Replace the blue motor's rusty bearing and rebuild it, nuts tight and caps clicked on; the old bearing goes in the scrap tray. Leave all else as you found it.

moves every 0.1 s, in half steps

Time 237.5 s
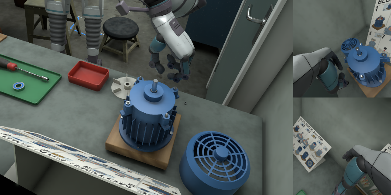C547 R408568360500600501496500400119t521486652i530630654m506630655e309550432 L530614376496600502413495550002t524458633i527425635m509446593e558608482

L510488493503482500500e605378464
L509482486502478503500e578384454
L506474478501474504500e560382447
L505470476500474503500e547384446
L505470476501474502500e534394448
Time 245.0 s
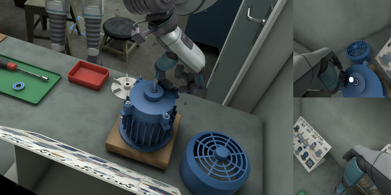C547 R408568360500600501496501400119t521486652i530630654m506630655e309550432 L535613362494600501401493515003t524459634i527424636m509446584e577566459

L500500500500504500500t500499499m500501509
L500500500500510500500m499500507
L501498502500534500500
L503494500498570497500e547458548
L503492500496596495500
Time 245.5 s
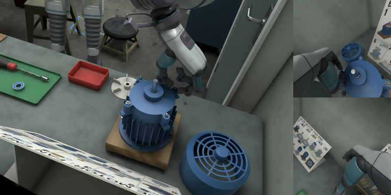C547 R408568360500600501496501400119t521486652i530630654m506630655e309550432 L535613362497600503413496550002t524458633i526425636m508446592e582561464

L502494503494612495500
L501498504492614499500
L502498503490606500500e554428585
L501498502490596503500
L503498500491582504500
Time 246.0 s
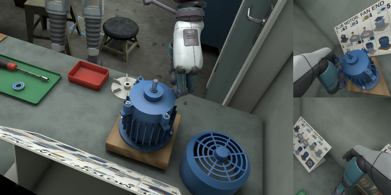C547 R408568360500600501496501400119t521486652i530630654m506630655e309550432 L536612362502600498492502600002t524458633i526425636m508446592e596545484

L503500500494568505500
L502500499495560506500e511470519
L502500499496558505500
L503500498496556505500
L502504499496554505500
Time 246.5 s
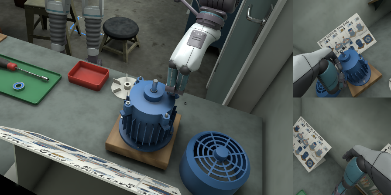C547 R408568360500600501496501400119t521486652i530630654m506630655e309550432 L536613362498600494546506589002t524458633i526425636m508446592e599540488

L502504499498552504500
L499504498498546504500
L499504498500538503500
L499504498501520502500
L497504500501506502500
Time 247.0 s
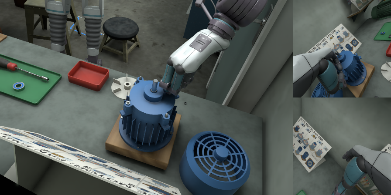C547 R408568360500600501496501400119t521486652i530630654m506630655e309550432 L536613361494600494571509570002t524458633i527426636m508446592e597542485

L497502502
Li500500499
hold
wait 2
L496502498t500498500i500501501
Lt500495500i500504501
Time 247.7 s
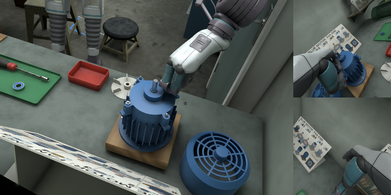C547 R408568360500600501496501400119t521486652i530630654m506630655e309550432 L536613362494600494571509570000t524457633i527428635m508446592e597543485

hold
Lt500496500i500504500
L499502498502494499500t500501500i500501500
L500502500502484499500t501497498i501503498m500500499
L500504500502468499500t501494497i501506497m501500496
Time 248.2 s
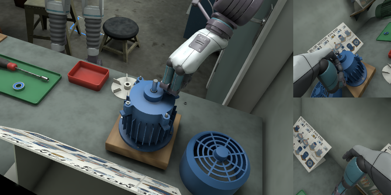C547 R408568360500600501496501400119t521486652i530630654m506630655e309550432 L535614361494600494565508576000t524455633i527430635m508446592e597542486

L501502502503454498500t501492496i501507496
L500502503502448496500m500500496
L500502503500446497500t502492496i502508496m500500496
L501502502502444499500m500500496
L501502502504442499500m500500496
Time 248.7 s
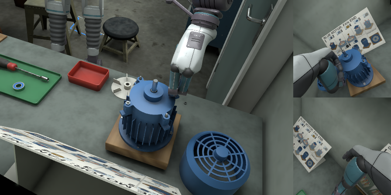C547 R408568360500600501496501400119t521486652i530630654m506630655e309550432 L536614362498600495521505598000t524454633i528430636m509446585e598540488

L500502503503440498500
L498502501503436498500m500500496
L498502501507422500500
L498500501508408501500
L498500501508394501500m500499498
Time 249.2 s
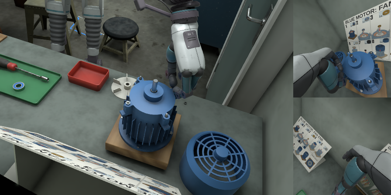C547 R408568360500600501496501400119t521486652i530630654m506630655e309550432 L536613362498600500451499587000t524454633i528430636m509446580e594549480

L498500501508386501500e442562413
L497500500507396503500
L496500501506410501500
L496500501506432501500
L497500500503452500500
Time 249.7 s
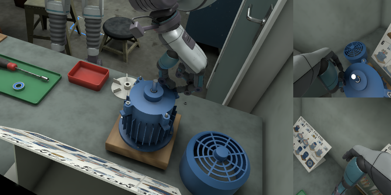C547 R408568360500600501496501400119t521486652i530630654m506630655e309550432 L536613362493600501403493523000t524454633i528430636m509445579e580562462

L496500501502472499500
hold
L497500500
Le501494494
hold
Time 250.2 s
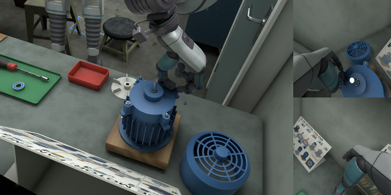C547 R408568360500600501496501400119t521486652i530630654m506630655e309550432 L536613362493600501401493515000t524454633i528430636m509445579e578564459

hold
Lt502494497i501507496
Lt501497499i500503499
Lt500501500i500499500
hold
Lt500502500i500499500
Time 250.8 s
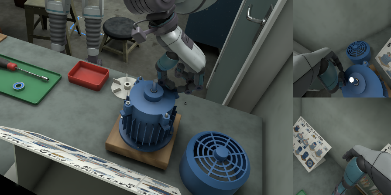C547 R408568360500600501496501400119t521486652i530630654m506630655e309550432 L535613362493600501401493515000t524455633i528428636m509445579e578564459

Lt500502500i500499500
Lt500503500i500498500
Lt500502500i500498499
Lm500500502
Li499499500m500501507
Lm500502509
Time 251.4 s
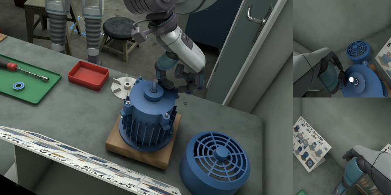C547 R408568360500600501496501400119t521486652i530630654m506630655e309550432 L535613362493600501401493515001t524458633i527426635m509446584e578564459

L500500500500506500500i499500500m500501509
L500500500500514500500m500500507
L501496502499544498500m500499504
L503492500498578497500m500499502
L503492500495602496500m500499501e562442576
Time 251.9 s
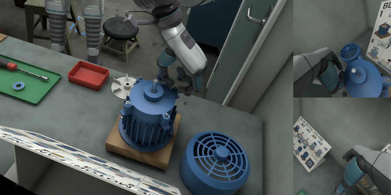C547 R408568360500600501496501400119t521486652i530630654m506630655e309550432 L535612362497600503416496555001t524458633i527426635m509446592e583560465

L502498503492614496500e564434589
L502500503490612497500
L501500502490604500500
L500498500490592503500
L500500500491576504500e524452544
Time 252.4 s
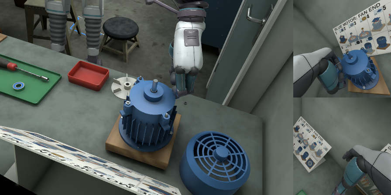C547 R408568360500600501496501400119t521486652i530630654m506630655e309550432 L535612362502600497496503600002t524458633i527426635m509445593e596545485

L502500499494564505500
L503500500496560505500
L502500499496558505500
L502502499496556505500
L502504499498554504500
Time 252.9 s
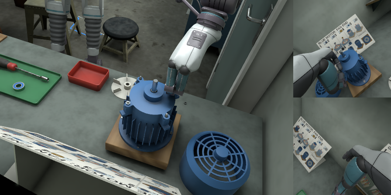C547 R408568360500600501496501400119t521486652i530630654m506630655e309550432 L536613362498600494549506587002t524458633i527426635m509445593e598540488

L500506497498550504500
L499506498498544504500
L499504498500532503500
L497502500501516502500
hold
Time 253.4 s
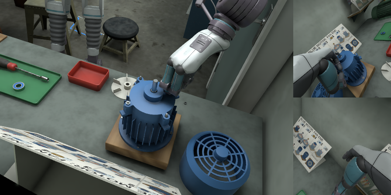C547 R408568360500600501496501400119t521486652i530630654m506630655e309550432 L536613361494600494571509570001t524458633i527426635m509445593e597543485

hold
Lt500499500i500501500
Lt500495500i500504500
hold
Lt500496500i500504500
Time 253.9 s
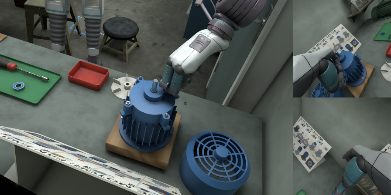C547 R408568360500600501496501400119t521486652i530630654m506630655e309550432 L536613361494600494571509570000t524455634i527430635m509445593e597543485

Lt500500499i500501500
Lt501497498i501503498m500500498
Lt501494496i501506496m500501496
Lt501492496i501507496
Li501508496m500500496
Lm500500496
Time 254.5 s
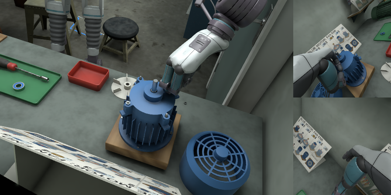C547 R408568360500600501496501400119t521486652i530630654m506630655e309550432 L535613361494600494571509570000t524455633i527430635m509446588e597543485

Lm500500496
L500502500500494500500m500500496
L500502500500486500500
L500502500502470499500m500500496
L501502502503456498500
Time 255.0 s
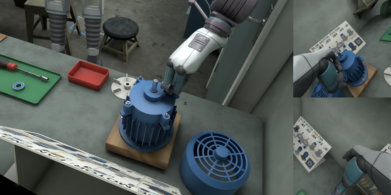C547 R408568360500600501496501400119t521486652i530630654m506630655e309550432 L535613361495600494559508580000t523455633i527430635m509446582e598541486

L501502502503448498500t502492496m500499497
L501502502503446498500
L500502503502444499500
L500502503502442499500
L500502503503440498500
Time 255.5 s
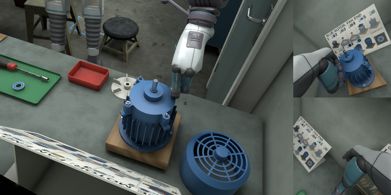C547 R408568360500600501496501400119t521486652i530630654m506630655e309550432 L535613362499600496511504599000t523454633i527430635m509445580e598541488

L501502502503436498500
L501502502506422498500
L498502501508408501500e471542442
L498500501508396501500
L498500501508388501500
